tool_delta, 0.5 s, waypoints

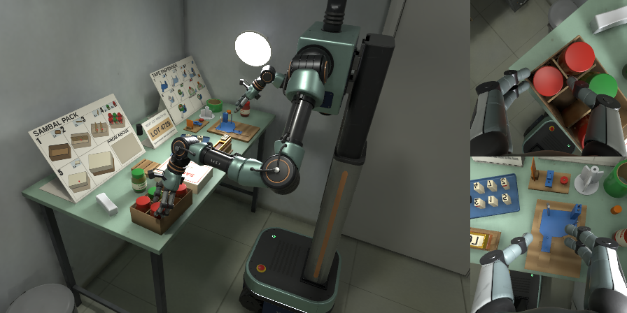R 55 697 1567, -56 82 13, 23 0 97, 50, tips 0 -34 145, 12 33 147, -12 33 146. L -217 752 852, -40 90 -17, -38 0 92, 58, tips 0 38 145, 12 -36 146, -12 -39 146. Base. Camera 847, 3 54 84, 100 -6 0

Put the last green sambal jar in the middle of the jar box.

R500500500500500500501t500500500i500500500m500499500 L531565457495507508499t500501500i500500500m500502500 B500500500
